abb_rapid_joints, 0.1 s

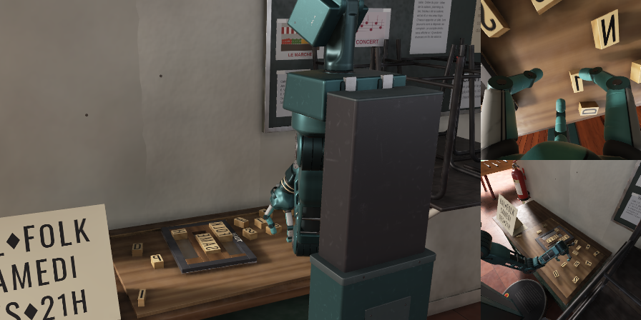R joints 30 22 106 35 -107 125, 474 -169 71, 2 -9 -100, -76 -65 4, 68, tips 0 -42 152, 37 21 152, -37 21 152. Torso joints 594. Base. Camera -847 669 765, 86 -43 -28, -45 -89 1
MoveAbsJ [30.0,22.5,106.5,35.5,-107.1,125.2], vmax, fine, tool0;
g_MoveTo 68.0;
Set_thumb [0.0,-42.1,151.9];
Set_index [36.5,21.1,152.2];
Set_middle [-36.9,21.3,152.4];
Set_torso [594.3];
Set_base [0.0,0.0,0.0];

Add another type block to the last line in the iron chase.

MoveAbsJ [35.0,20.6,109.6,32.3,-105.2,129.9], vmax, fine, tool0;
g_MoveTo 68.3;
Set_thumb [0.0,-41.4,151.9];
Set_index [37.1,20.8,152.3];
Set_middle [-37.0,21.2,152.3];
Set_base [0.2,0.0,0.0];
